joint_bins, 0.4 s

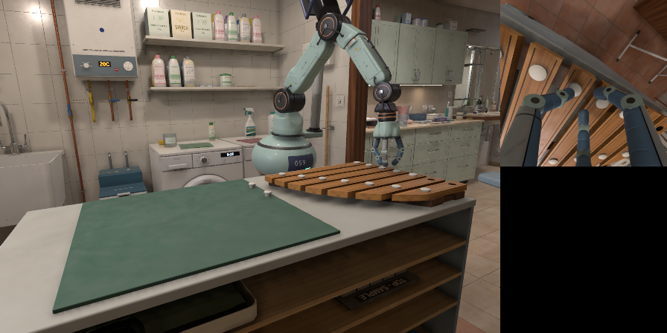R joints -11 33 107 -3 31 13, 489 92 70, 8 0 -100, 100 0 8, 35, tips 0 -25 147, 22 13 147, -23 13 147. Torso joints 317. Base. Camera 1191 -820 294, -88 43 -21, 45 89 -3

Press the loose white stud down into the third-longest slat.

128 141 124 126 118 130 60 128 128 128 128 128 128 128 128 128 128 128 128 128
